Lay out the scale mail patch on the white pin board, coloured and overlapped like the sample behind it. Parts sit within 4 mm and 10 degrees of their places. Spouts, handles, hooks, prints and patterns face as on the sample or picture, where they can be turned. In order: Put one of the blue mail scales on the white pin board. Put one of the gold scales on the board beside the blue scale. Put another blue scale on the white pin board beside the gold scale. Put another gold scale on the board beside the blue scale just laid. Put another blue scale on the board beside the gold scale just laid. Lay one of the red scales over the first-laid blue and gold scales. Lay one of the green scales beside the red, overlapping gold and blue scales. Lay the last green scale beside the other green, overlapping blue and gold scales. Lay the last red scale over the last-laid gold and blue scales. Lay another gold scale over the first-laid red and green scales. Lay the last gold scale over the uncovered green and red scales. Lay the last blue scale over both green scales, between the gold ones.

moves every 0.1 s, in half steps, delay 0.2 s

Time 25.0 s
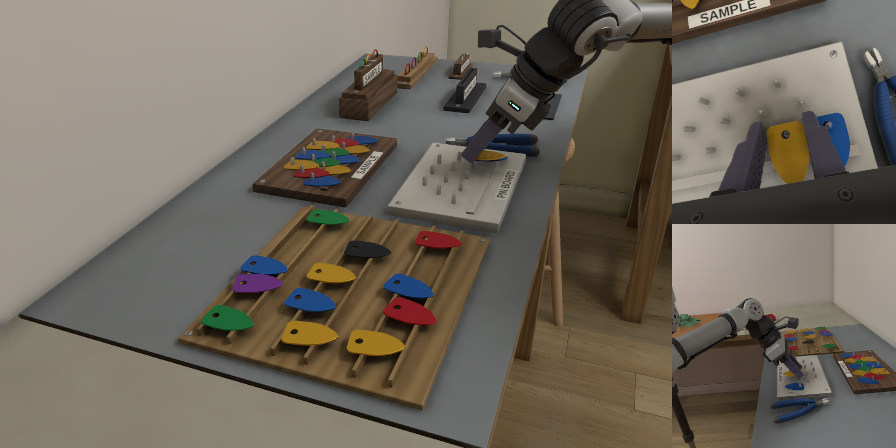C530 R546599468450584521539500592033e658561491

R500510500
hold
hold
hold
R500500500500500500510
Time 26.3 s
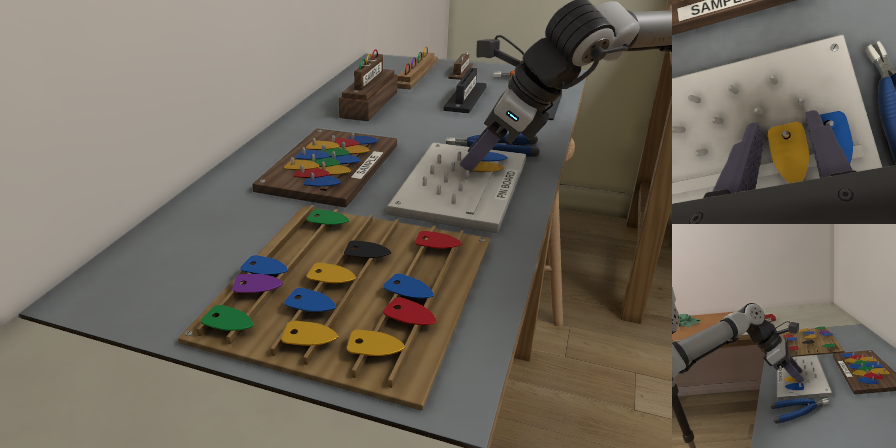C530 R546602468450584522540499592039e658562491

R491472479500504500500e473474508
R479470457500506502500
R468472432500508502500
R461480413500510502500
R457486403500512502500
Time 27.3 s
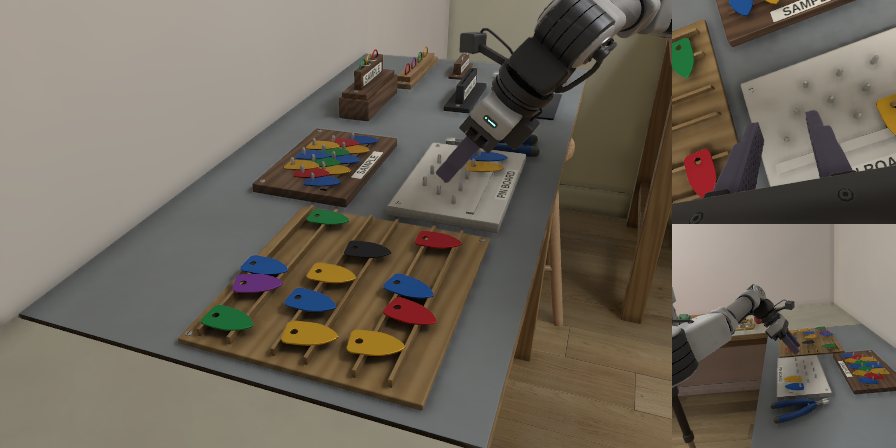C530 R533593439452583528550500586039e619552492

R454502398500510502500e374444430
R455504400500510502500e385432418
R455508400500510502500e394448413
R460510407500510502500e407454407
R466514418500508500500e425470414
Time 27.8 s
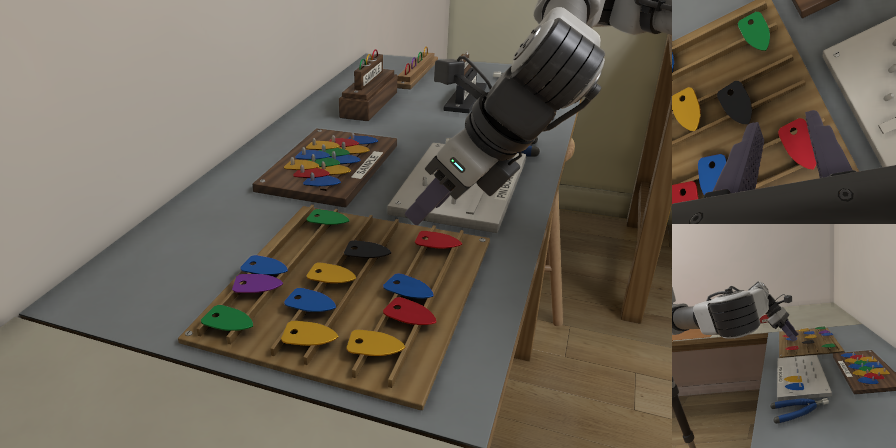C530 R521593412454582534559500581039e585542476

R473514437500506502500
R482518460500504500500
R491516479500502500500
R497508492
hold
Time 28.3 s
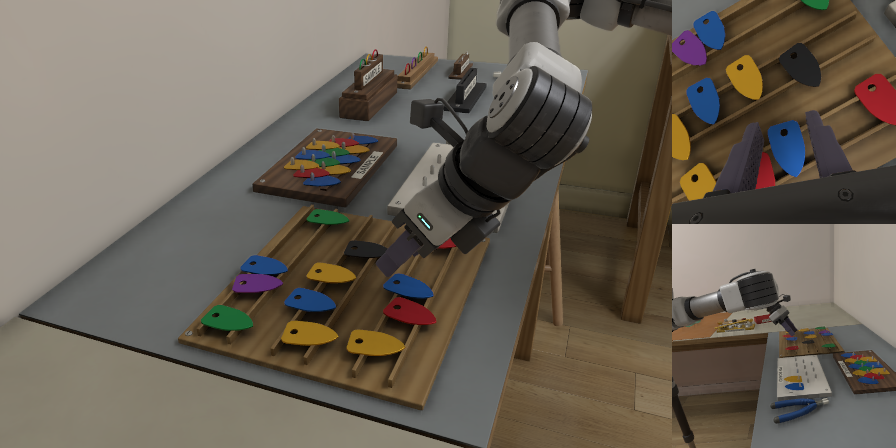C530 R513597393455581538565500576039e567536457

hold
R500510500500502500500
R500520500
R500522500
R500518500
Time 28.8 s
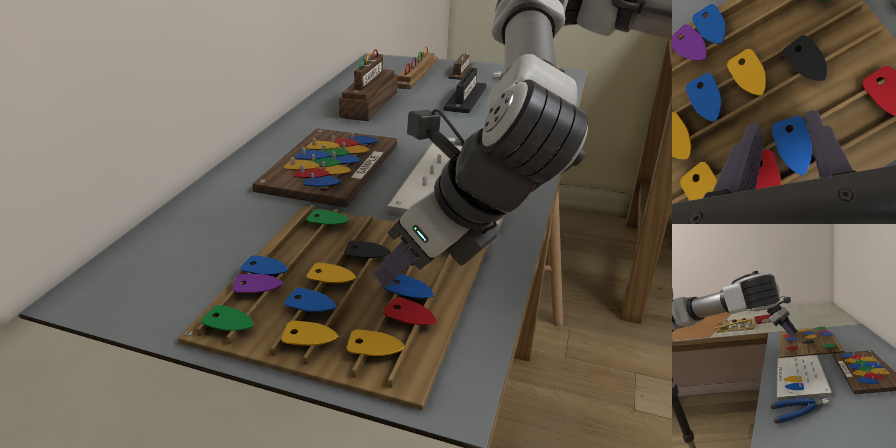C530 R513599392456581538566500575039e566537456

R500514500
R500510500
hold
R500502500498500500500
hold
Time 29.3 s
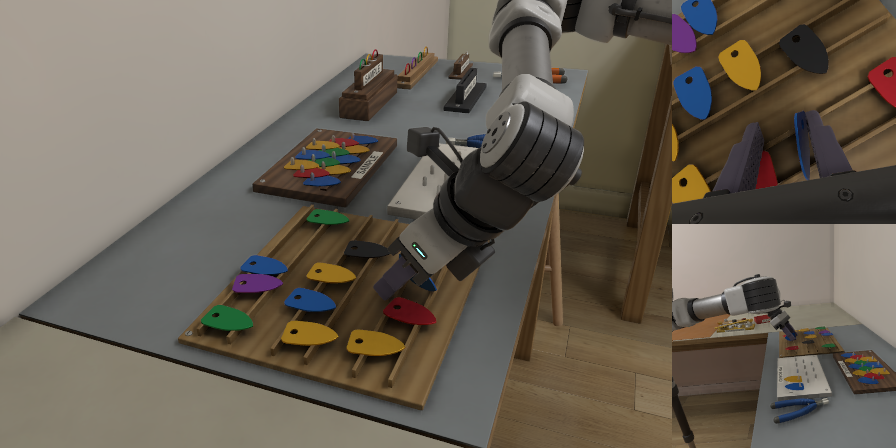C530 R513603392456581539566500575040e565539455

hold
hold
hold
hold
R500492500
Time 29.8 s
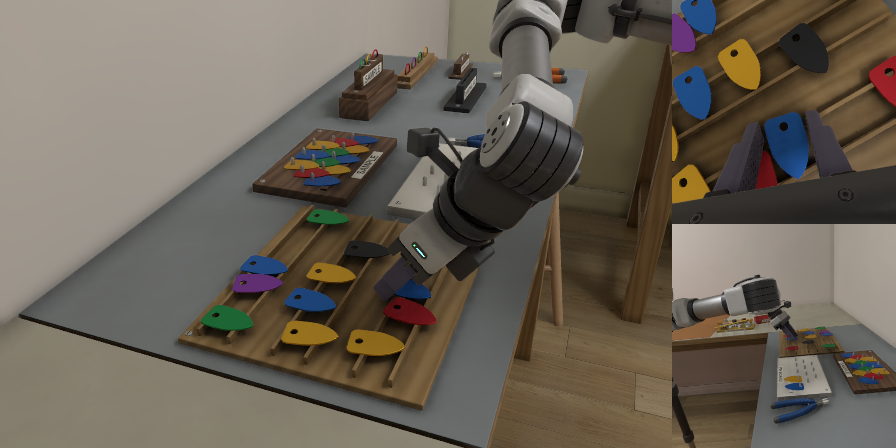C530 R513603392456581538566500575039e565540456

R500484500
R500476500
R500476500
R500484500
hold
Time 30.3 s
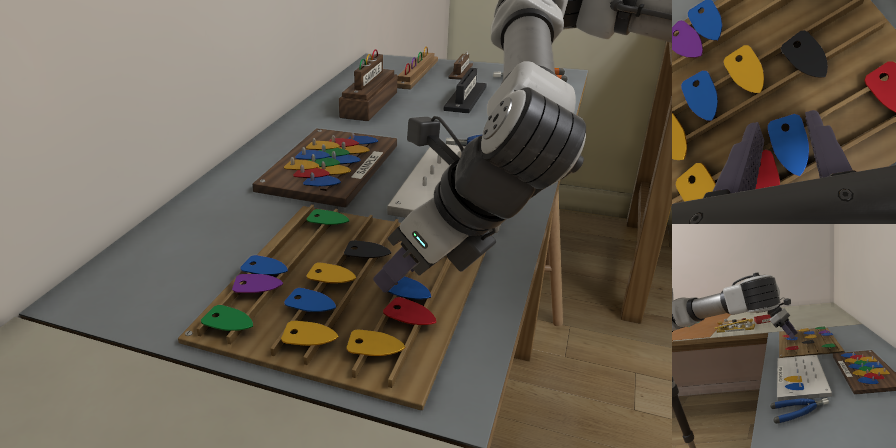C530 R513600392456581538566501575039e566538456

R500500500502500500500
hold
hold
hold
R500510498500502500500
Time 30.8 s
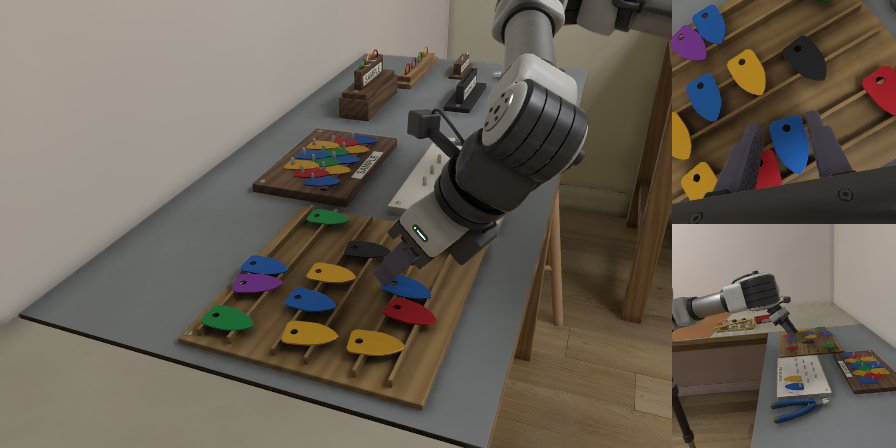C530 R513598392456581539566500575039e566537456

R500518498
R500520498
R500516500
R500512500
R500508500
R500504500
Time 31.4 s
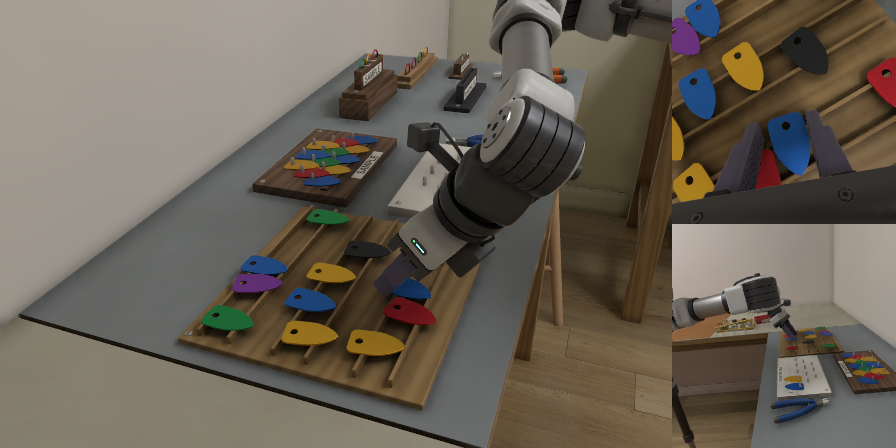C530 R513602392456581539566500575039e565539455

hold
hold
R500500500500500500491
hold
hold
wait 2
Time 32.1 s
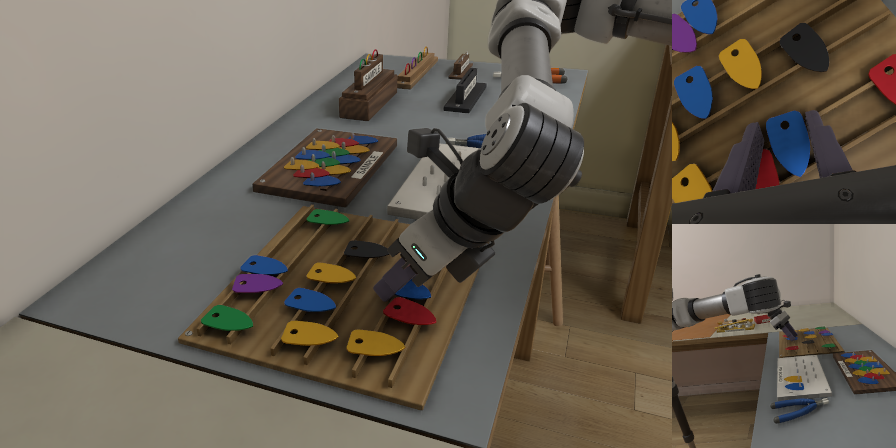C530 R513603392456581539566500575039e565539455

hold
R500496500500500500496
R500488500
R503478508
R511468521500498500500
R523466543498496500500
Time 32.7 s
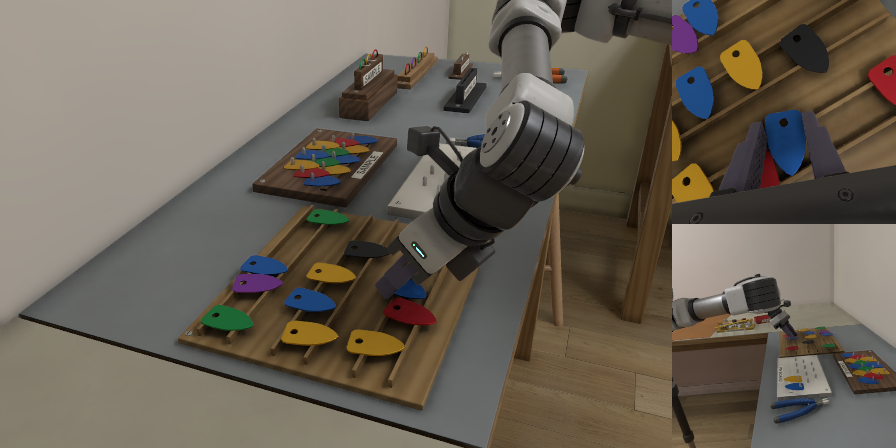C530 R513602392456581539566500575033e565539455

R532470568498492498500
R541478589497490496500
R547482598499490496500
R549488602500492498500
R549494602500492498500
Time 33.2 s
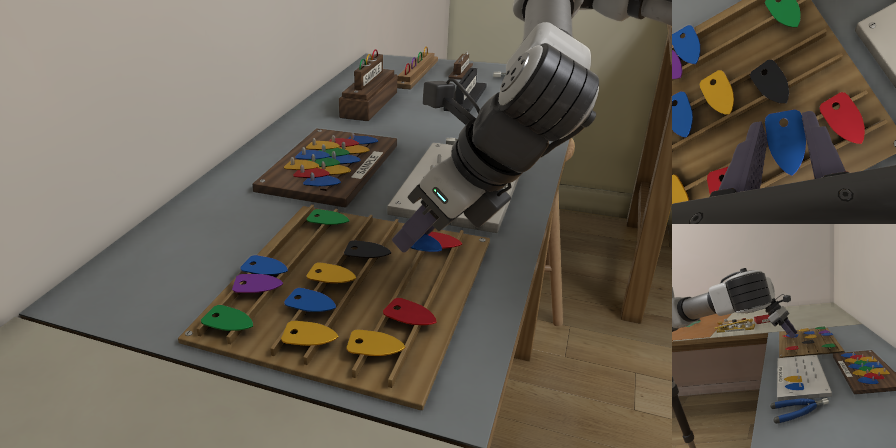C530 R519594405455582535562500578033e578534469

R549496602497490496500
R549500602497490496500
R550502604499490496500
R550506604499492496500
R547510596499492496500
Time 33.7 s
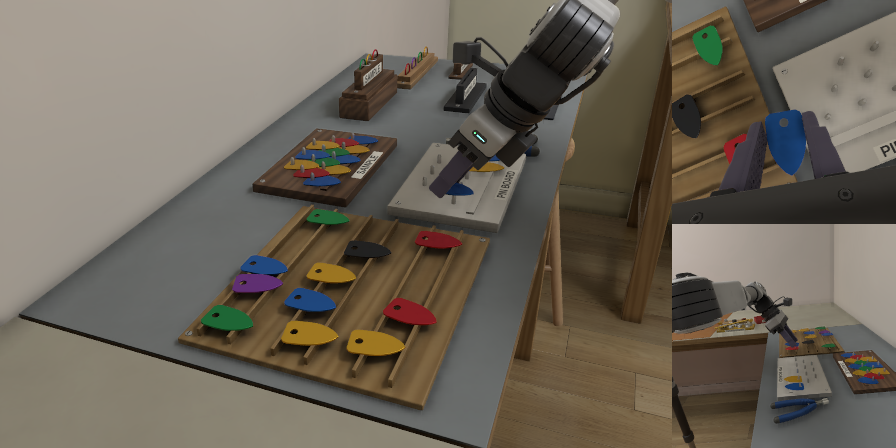C530 R532593432454584530555500583033e611534488

R541516583498492498500
R531520562500494498500
R520522538500496500500
R509518519500498500500
hold
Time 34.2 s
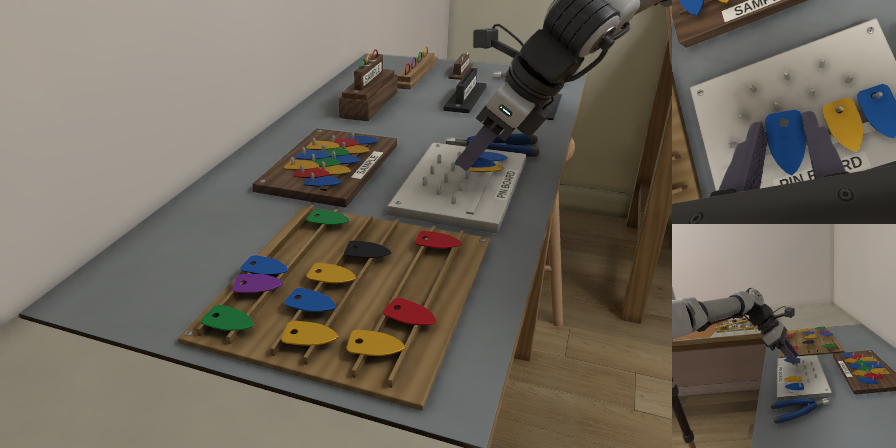C530 R543596455454585526549500587033e643539492

hold
hold
R500504502500484500500
R502510502498470500500
R502514502498476500500
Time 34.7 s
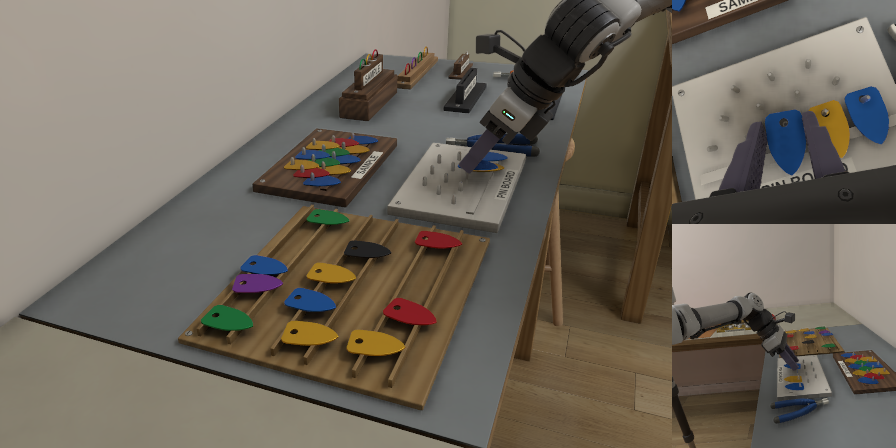C530 R544598457454585526548500588033e647541492

R500516500
R500514500
R500510500
hold
R500502500
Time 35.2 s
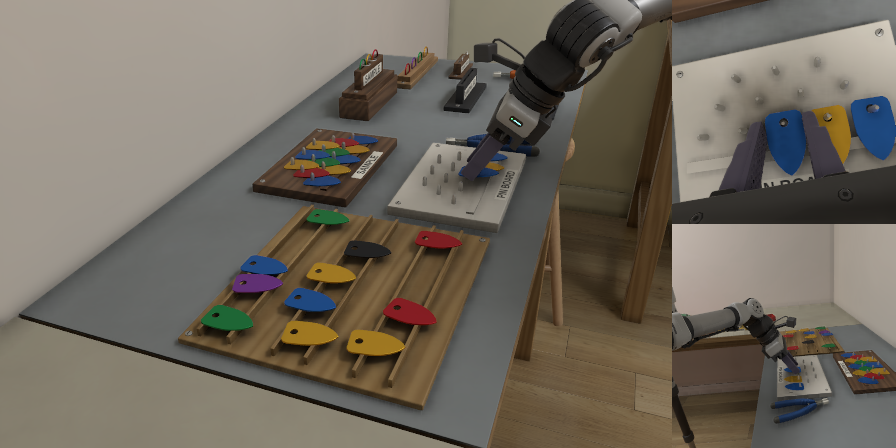C530 R544601457451585518535500594033e652544492

hold
hold
R500500500500500500510
R500500500500500500507
hold
hold
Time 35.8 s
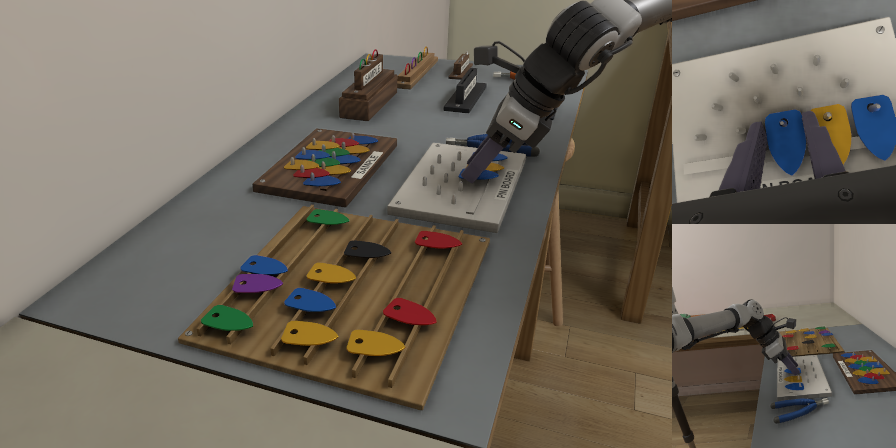C530 R544602458451585518535500594034e652544492

R500498500
R500492500
R498484498
R490476489
R478470477
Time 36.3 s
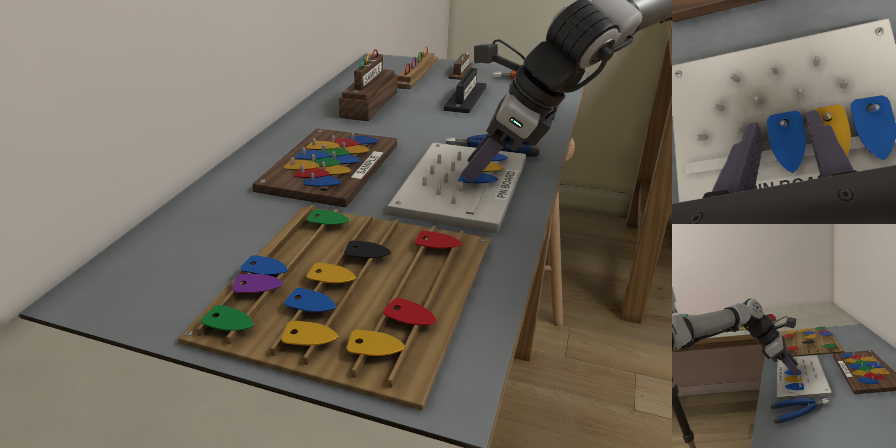C530 R544601457451585518535500594040e652544492

R459470458500500502500e436472503
R445476441e407474502
R433484427503500504500e384482497
R428490422
R428492422503500504500
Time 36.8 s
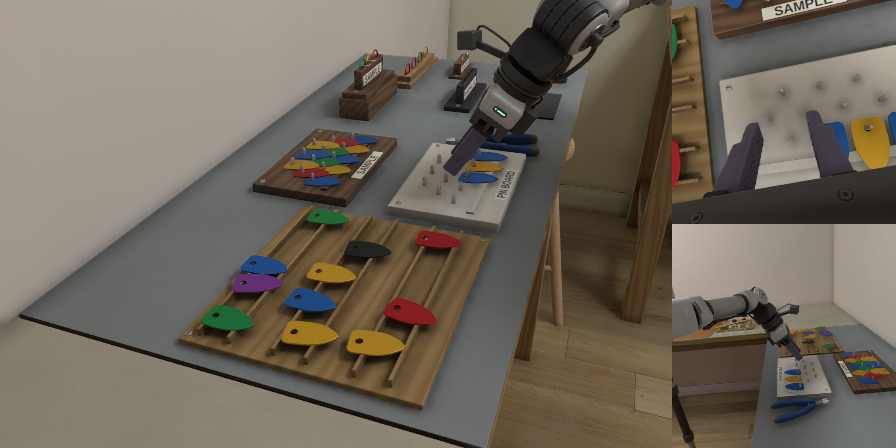C530 R535594447450585518535500594040e639538493

R428494422
R428498422501500504500
R427500420501498504500
R428502422501498504500
R428506422501500504500
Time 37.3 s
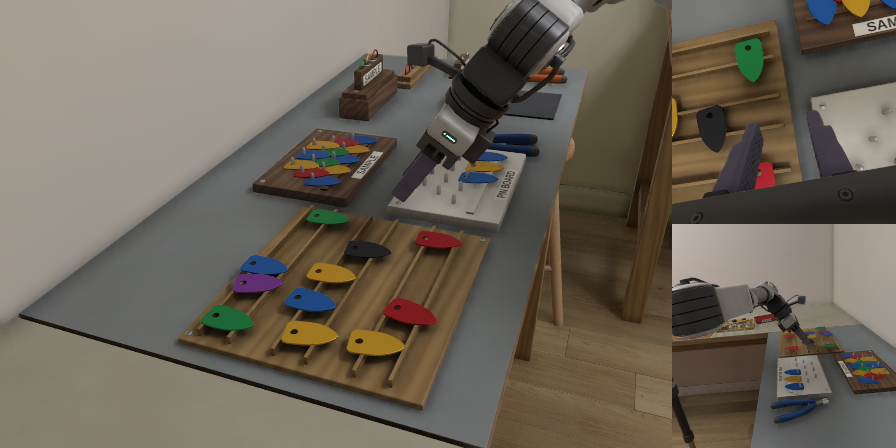C530 R516593427448583520535500594040e607536487

R428508422501500504500
R430510421503500504500
R437512432503500504500
R447514443501500504500
R464518463
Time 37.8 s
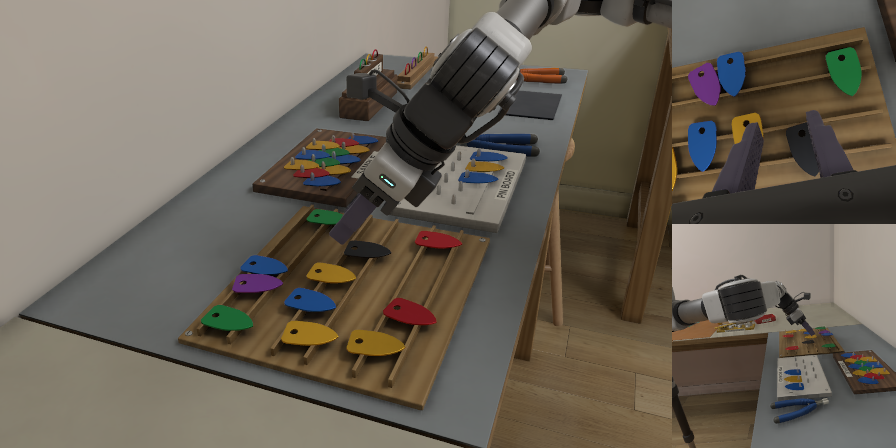C530 R497595406445581521535499594040e581538472

R480516477
R491510491
R497504496
hold
hold
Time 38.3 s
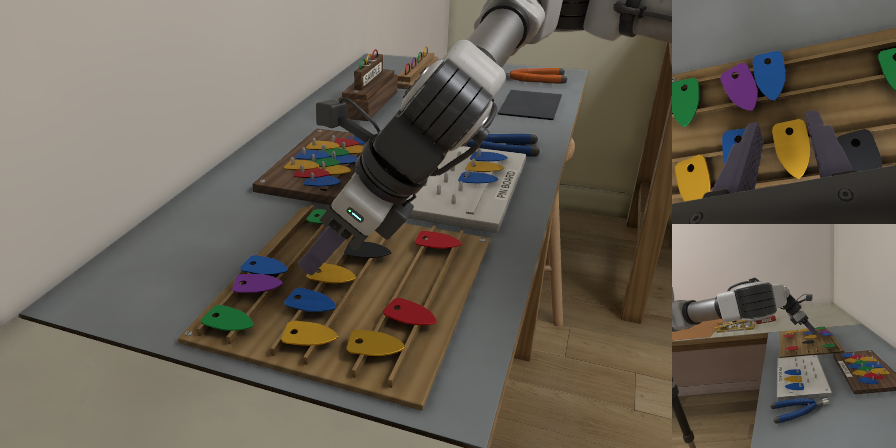C530 R490598399444580521535500594040e571541463

R500508502500498502500
R500516502
R500520502
R500516500500500502500
R500512500
R500508500
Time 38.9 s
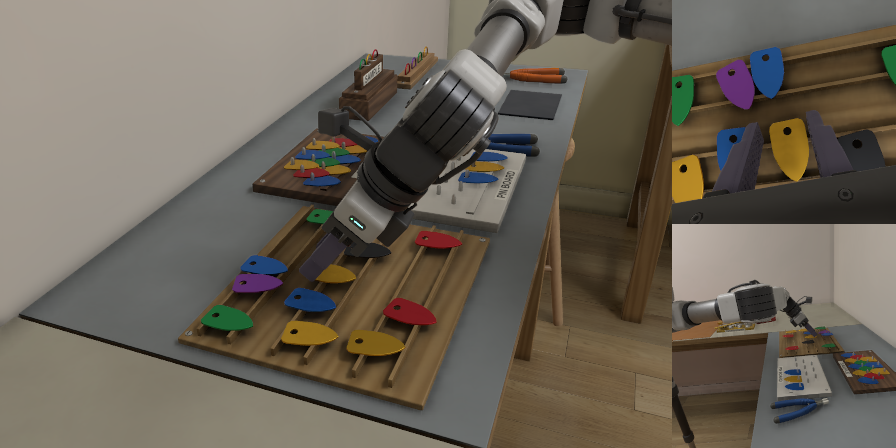C530 R491601399443580520534500594040e572542464

R500504500
R500502500
hold
hold
R500500500500500500490
hold
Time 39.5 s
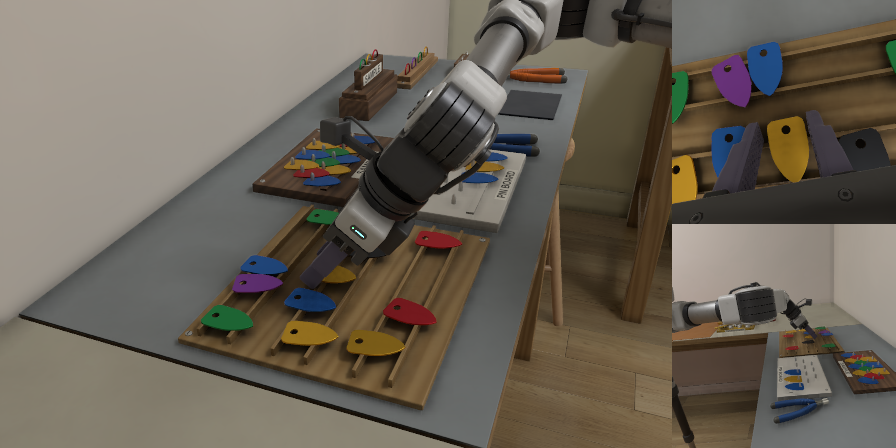C530 R491603399443579521534500594040e571543464

hold
hold
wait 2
R500496500500500500496
R500488500
R505478505
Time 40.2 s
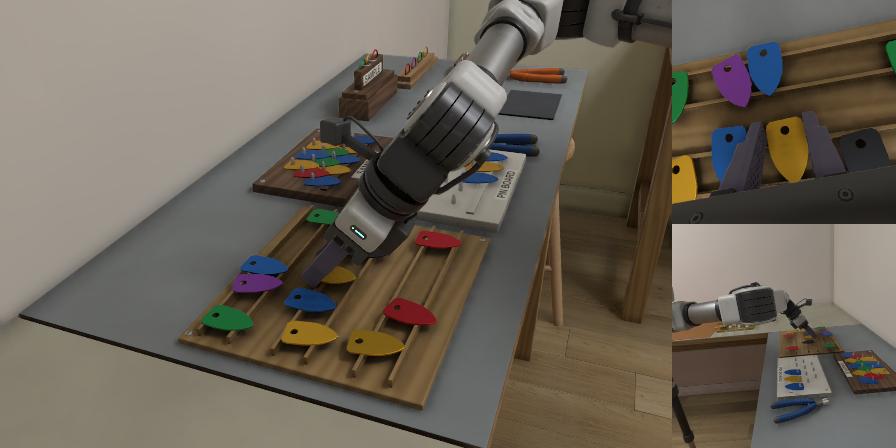C530 R491603399443579521534500594034e571544464

R515470516500500498500
R531466532
R550468551500502498500
R565476567499502496500
R572484574499502496500
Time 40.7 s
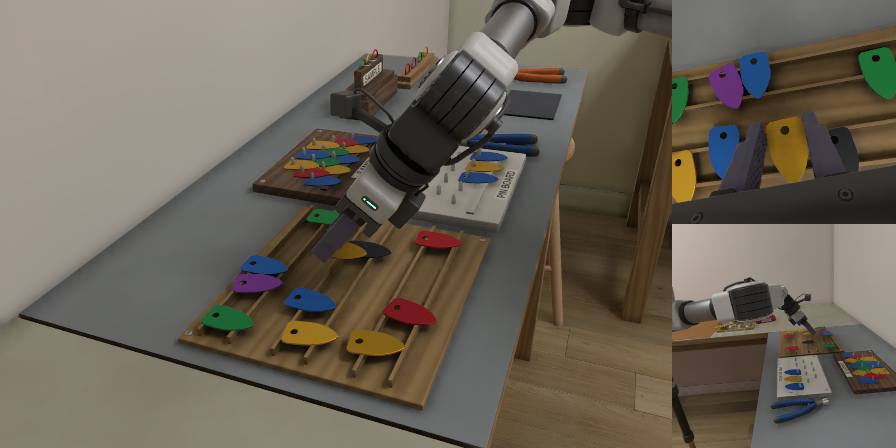C530 R495596404443580520534500594034e575540467

R574490576499502496500e592484559
R576492578499502496500e599486554
R577496580499502496500e607492551
R577500580497504496500e612496544
R576504578e617504539
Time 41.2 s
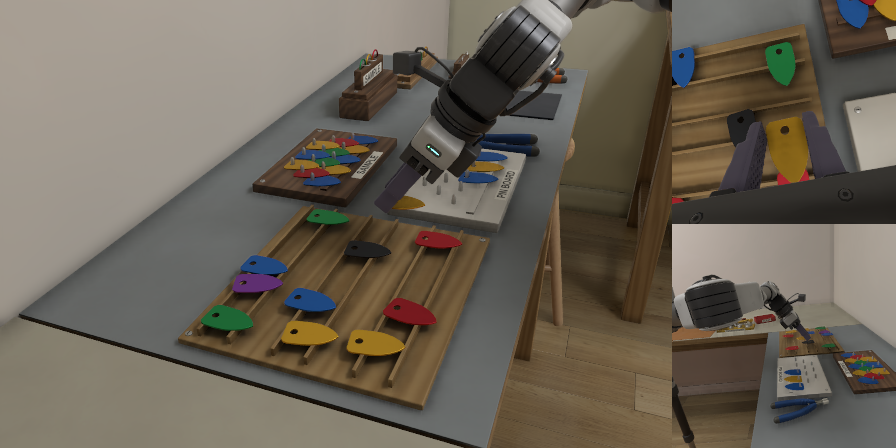C530 R514593423446582521536500593034e597536482

R576506578499502496500e620506531
R571510572499502496500e614508521
R562514562499502496500
R545518546
R528522528
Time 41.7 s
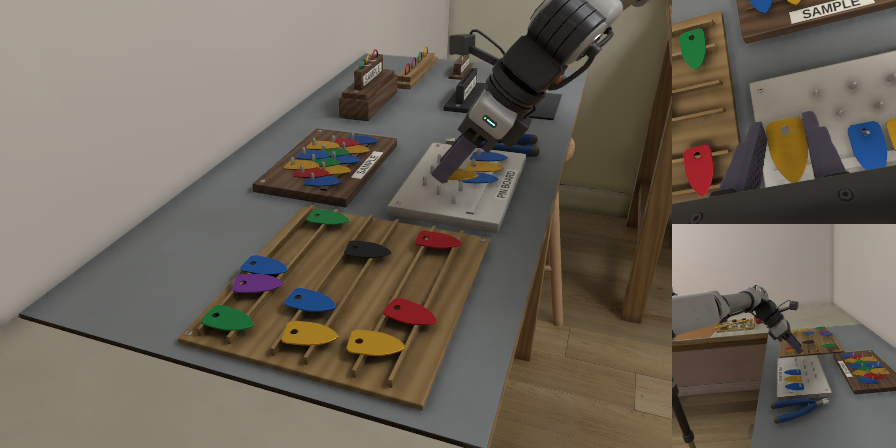C530 R533594443449583521538500593034e628537492

R515518516
R505510505
hold
hold
hold
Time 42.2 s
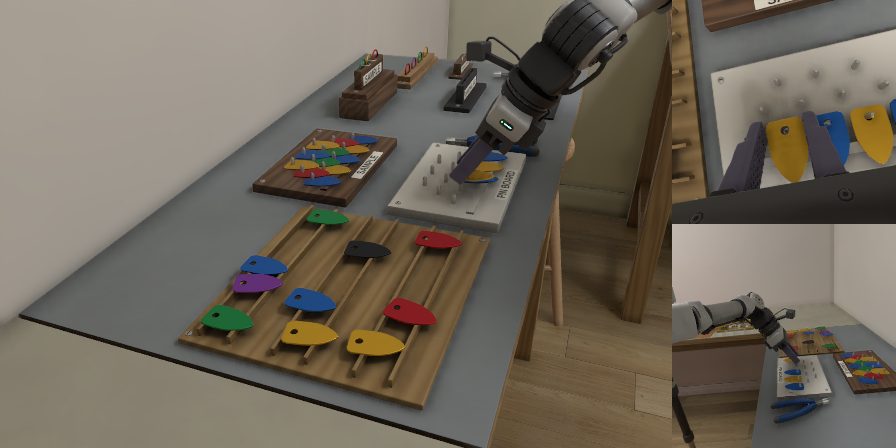C530 R539598449449584521538500593034e640540493

R500504500500502498500
R500510500498504498500
R500516500
R502518500
R502514500
R500510500
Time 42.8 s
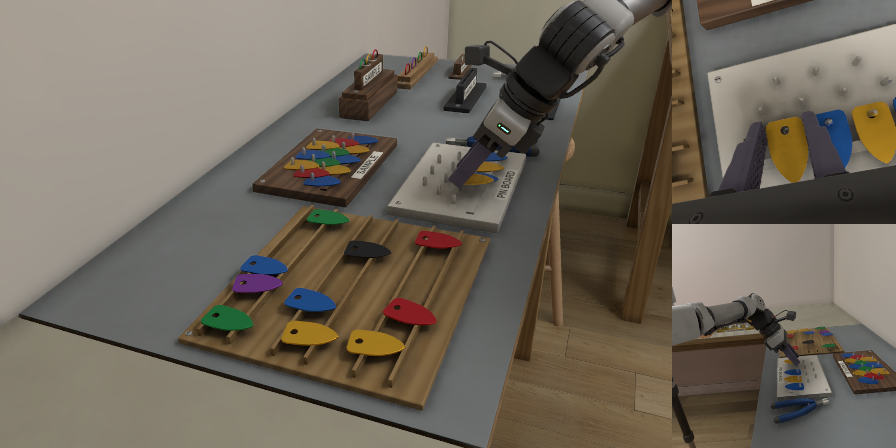C530 R539600449450584521540500592034e639541493

hold
hold
hold
R500500500500500500510
R500500500500500500506
hold
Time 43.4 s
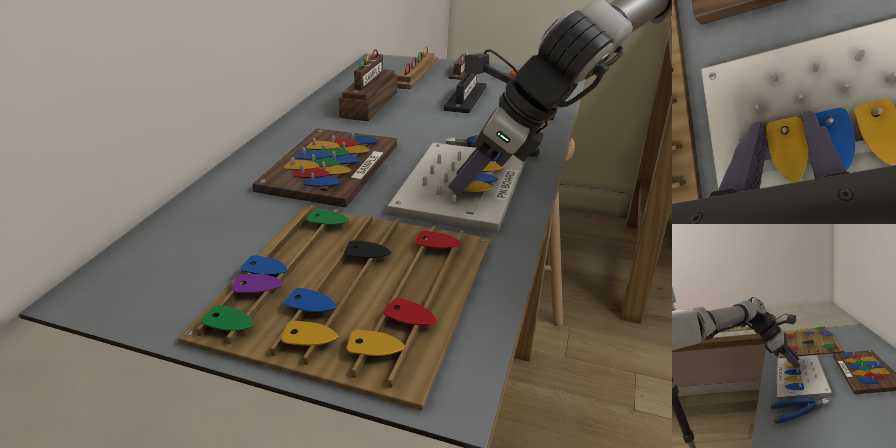C530 R539602449450584521540500592034e638542493

hold
R500496500
R500488500
R495478495
R485470484502500502500
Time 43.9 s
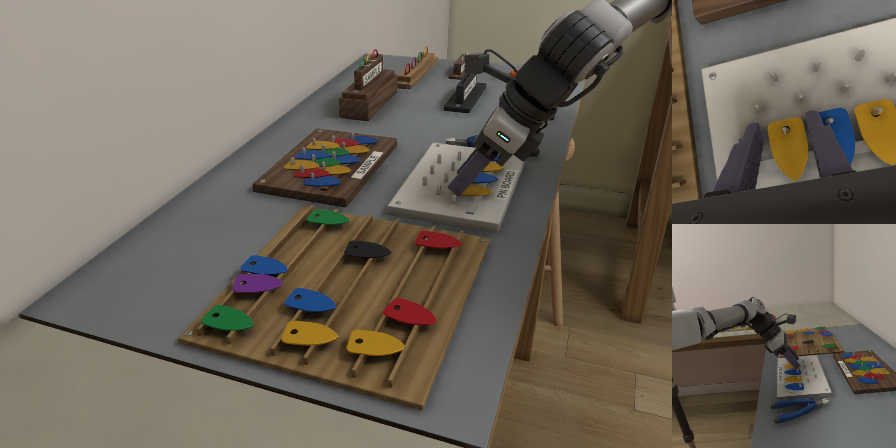C530 R539602449450584521539500592040e638542493

R470470464
R451474445500500502500
R437480428500500502500
R432486421501502504500
R429490418503502504500
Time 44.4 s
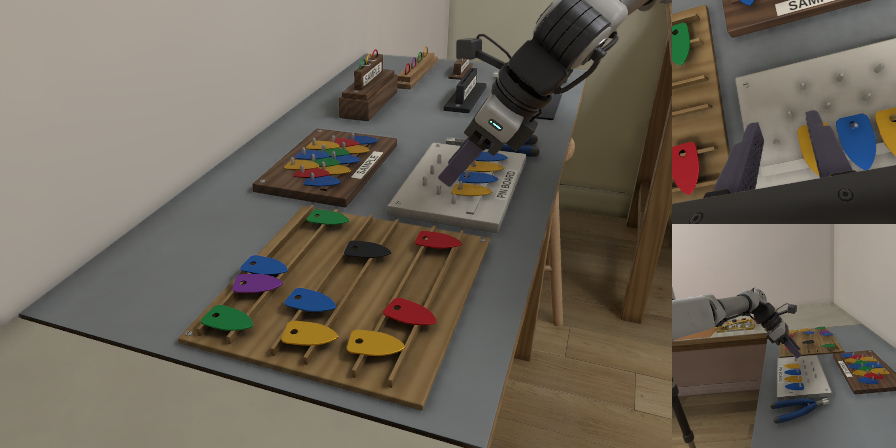C530 R533595442450584522540500592040e628538492

R427494416
R427498416501500504500
R429500418501500504500
R429502418
R427504416503500504500
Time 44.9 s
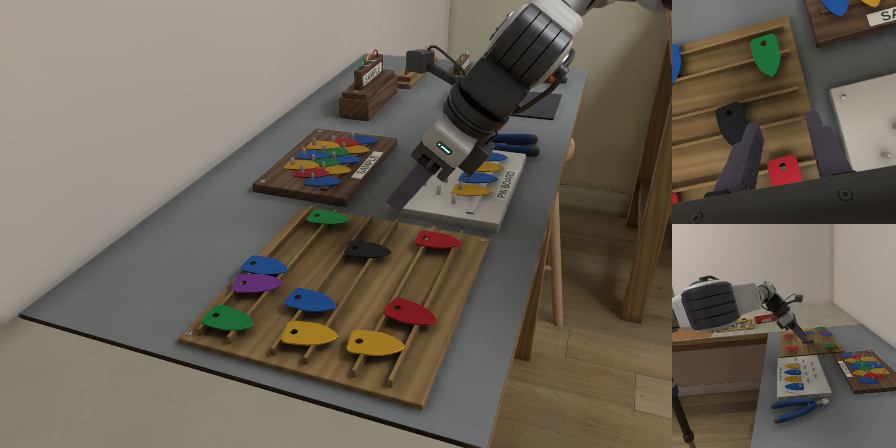C530 R514593420448582523540500591040e596536482

R429508416e412500424
R429508418501500504500
R434510423501500504500
R442514434
R456516450500500502500
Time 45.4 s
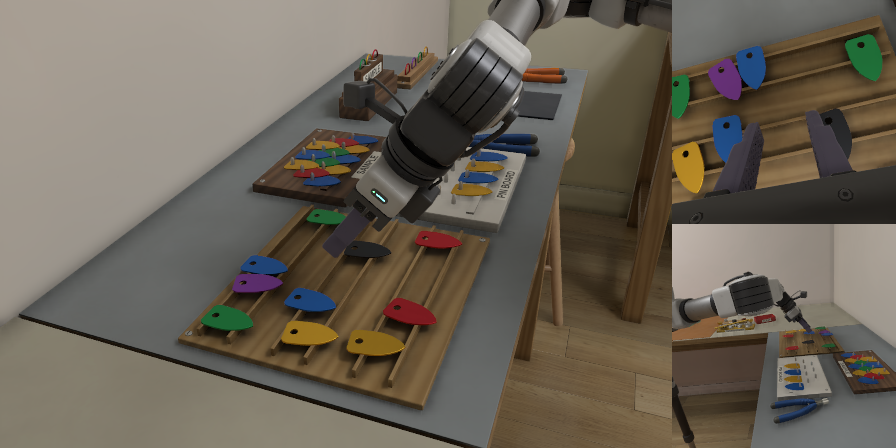C530 R496594398446580525541500591040e572537463

R471518468
R485514484500500502500
R495508495
hold
hold
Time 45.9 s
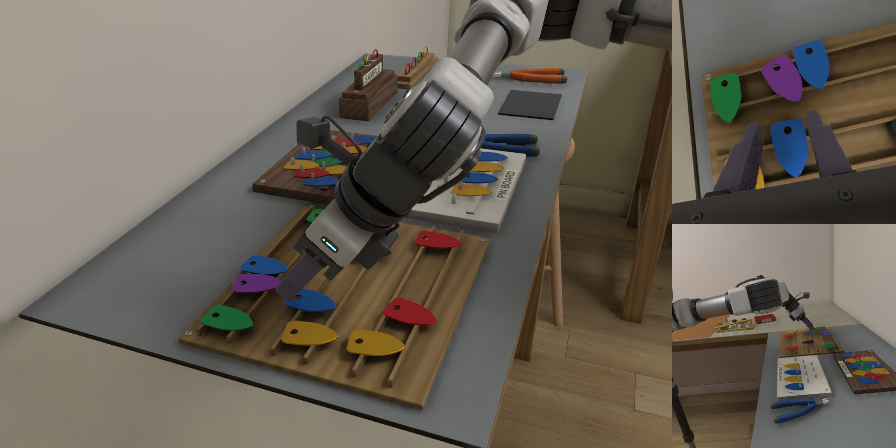C530 R486598387445579525541499591040e562540451

hold
R500508500
R500518500498500500500
R500520500
R500516502
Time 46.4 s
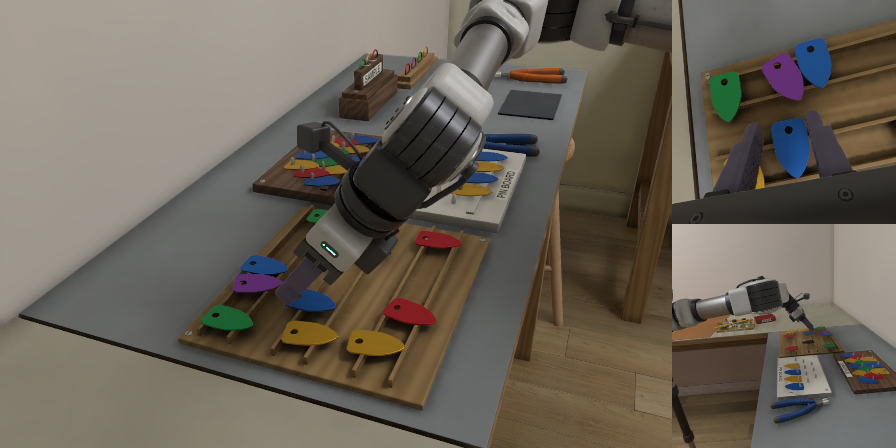C530 R486599387445579525541500591040e562541451

R500510500
R500508500
hold
hold
hold
